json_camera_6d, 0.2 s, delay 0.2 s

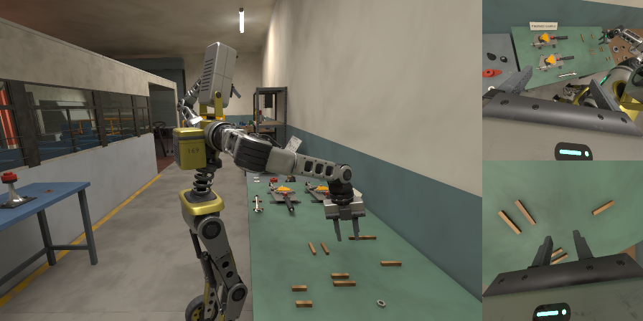R 336 239 735, 22 96 18, 94 -16 -30, 40. L -40 -377 1318, 61 76 -24, -45 7 -89, 110. Base. Camera 495, -2 -98 -22
{"right": {"position": [0.336, 0.239, 0.735], "rotation": [0.259, -0.232, 0.937, 0.941, -0.158, -0.299], "gripper": 0.040}, "left": {"position": [-0.040, -0.377, 1.318], "rotation": [0.655, -0.651, -0.383, -0.449, 0.073, -0.891], "gripper": 0.110}, "base": [0.000, 0.000, 0.000]}

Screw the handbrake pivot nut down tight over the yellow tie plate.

{"right": {"position": [0.347, 0.271, 0.628], "rotation": [0.209, -0.232, 0.950, 0.976, -0.002, -0.216], "gripper": 0.040}, "left": {"position": [-0.040, -0.377, 1.318], "rotation": [0.655, -0.651, -0.384, -0.449, 0.073, -0.891], "gripper": 0.110}, "base": [0.000, 0.000, 0.000]}
